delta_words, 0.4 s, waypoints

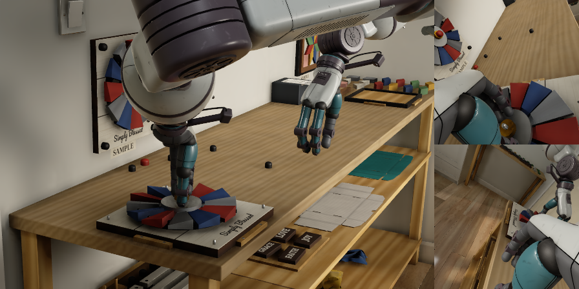R 239 413 1528, 0 100 0, -58 0 -81, 40, tips 22 27 153, 29 88 155, 6 89 155. L -61 469 1340, 0 100 -1, 5 -1 -100, 37, tips 21 -29 153, 33 -87 154, 9 -87 154. Base. Camera 531, 1 27 96, 100 -2 0

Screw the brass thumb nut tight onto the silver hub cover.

R left 1 close 1t500500500m500500500 L down 4 near 1 tipaway 0 close 9t500495500i500504500m500505500 B500500500
